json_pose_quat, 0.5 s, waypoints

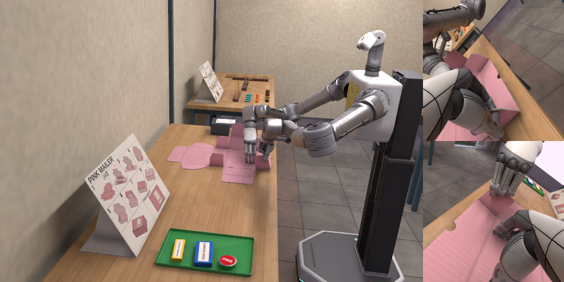R 563 6 17, -5 2 -100, -2 100 2, 104, tips 9 -10 133, 25 112 135, 7 113 135, -12 114 131. L 502 129 57, 16 0 -99, -1 100 0, 0, tips 18 -43 122, 20 -57 123, 7 -47 75, -11 -43 68. Base. Camera 524 1815 784, 13 -93 -36, -99 -15 3
{"right": {"position": [0.563, 0.006, 0.017], "rotation": [0.026, 0.010, -1.000, -0.011], "gripper": 0.104, "thumb": [0.009, -0.010, 0.133], "index": [0.025, 0.112, 0.135], "middle": [0.007, 0.113, 0.135], "ring": [-0.012, 0.114, 0.131]}, "left": {"position": [0.502, 0.129, 0.057], "rotation": [0.082, -0.006, 0.997, -0.001], "gripper": 0.000, "thumb": [0.018, -0.043, 0.122], "index": [0.020, -0.057, 0.123], "middle": [0.007, -0.047, 0.075], "ring": [-0.011, -0.043, 0.068]}, "base": [0.000, 0.000, 0.000]}

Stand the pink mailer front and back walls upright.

{"right": {"position": [0.562, 0.004, 0.007], "rotation": [0.034, 0.009, -0.999, 0.010], "index": [0.024, 0.111, 0.136], "middle": [0.006, 0.113, 0.136]}, "left": {"position": [0.549, 0.129, 0.066], "rotation": [0.015, -0.006, 1.000, 0.000], "thumb": [0.020, -0.060, 0.114], "index": [0.023, -0.042, 0.115], "middle": [0.007, -0.047, 0.069], "ring": [-0.011, -0.045, 0.062]}}
